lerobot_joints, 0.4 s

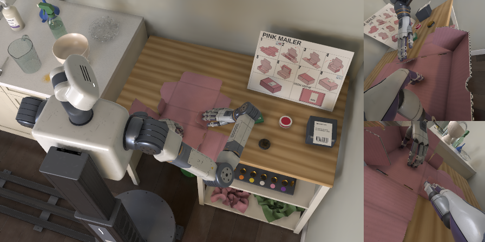R joints 2 40 7 83 80 -89 -87, 421 -399 815, 1 5 -100, 23 97 5, 30, tips 56 104 74, 27 143 97, 4 154 101, -17 145 98, -40 120 88. L joints 17 4 -71 103 6 -68 22, 307 -172 816, -1 -3 -100, -58 82 -2, 96, tips 15 12 123, 21 -104 125, 4 -106 125, -12 -107 121, -28 -105 102. Torso joints 770. Base. Camera -503 -559 2399, 49 19 -85, 26 -96 -7
{"right_j1.pos": 1.6, "right_j2.pos": 40.1, "right_j3.pos": 7.4, "right_j4.pos": 83.1, "right_j5.pos": 79.5, "right_j6.pos": -88.7, "right_j7.pos": -86.7, "right_grip.pos": 31, "right_thumb_x.pos": 55.9, "right_thumb_y.pos": 103.6, "right_thumb_z.pos": 73.9, "right_index_x.pos": 26.5, "right_index_y.pos": 143.4, "right_index_z.pos": 97.1, "right_middle_x.pos": 4.1, "right_middle_y.pos": 153.8, "right_middle_z.pos": 101.5, "right_ring_x.pos": -17.3, "right_ring_y.pos": 145.0, "right_ring_z.pos": 97.7, "right_little_x.pos": -39.6, "right_little_y.pos": 120.4, "right_little_z.pos": 88.4, "left_j1.pos": 17.0, "left_j2.pos": 3.8, "left_j3.pos": -71.3, "left_j4.pos": 103.2, "left_j5.pos": 6.0, "left_j6.pos": -68.3, "left_j7.pos": 21.6, "left_grip.pos": 100, "left_thumb_x.pos": 15.3, "left_thumb_y.pos": 11.7, "left_thumb_z.pos": 123.2, "left_index_x.pos": 21.0, "left_index_y.pos": -104.3, "left_index_z.pos": 124.7, "left_middle_x.pos": 3.9, "left_middle_y.pos": -105.9, "left_middle_z.pos": 125.2, "left_ring_x.pos": -12.3, "left_ring_y.pos": -107.4, "left_ring_z.pos": 121.4, "left_little_x.pos": -28.2, "left_little_y.pos": -104.5, "left_little_z.pos": 102.1, "t1.pos": 769.6, "forward.pos": 0.0, "left.pos": 0.0, "turn_left.pos": 0.0}

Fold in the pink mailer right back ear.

{"right_j1.pos": 3.1, "right_j2.pos": 39.0, "right_j3.pos": 5.4, "right_j4.pos": 80.2, "right_j5.pos": 78.7, "right_j6.pos": -87.9, "right_j7.pos": -89.3, "right_grip.pos": 32, "right_thumb_x.pos": 55.5, "right_thumb_y.pos": 104.3, "right_thumb_z.pos": 74.1, "right_index_x.pos": 26.6, "right_index_y.pos": 143.4, "right_index_z.pos": 97.1, "right_middle_x.pos": 4.3, "right_middle_y.pos": 154.7, "right_middle_z.pos": 100.6, "right_ring_x.pos": -17.2, "right_ring_y.pos": 145.0, "right_ring_z.pos": 97.7, "right_little_x.pos": -40.2, "right_little_y.pos": 122.8, "right_little_z.pos": 85.2, "left_j1.pos": 17.5, "left_j2.pos": 3.0, "left_j3.pos": -71.2, "left_j4.pos": 101.1, "left_j5.pos": 7.7, "left_j6.pos": -69.2, "left_j7.pos": 21.0, "left_grip.pos": 100, "left_thumb_x.pos": 15.2, "left_thumb_y.pos": 11.9, "left_thumb_z.pos": 123.4, "left_index_x.pos": 21.1, "left_index_y.pos": -105.9, "left_index_z.pos": 124.0, "left_middle_x.pos": 4.9, "left_middle_y.pos": -112.2, "left_middle_z.pos": 125.2, "left_ring_x.pos": -12.3, "left_ring_y.pos": -107.2, "left_ring_z.pos": 121.4, "left_little_x.pos": -28.8, "left_little_y.pos": -105.4, "left_little_z.pos": 101.7, "t1.pos": 769.1, "forward.pos": 0.0, "left.pos": 0.0, "turn_left.pos": 0.0}
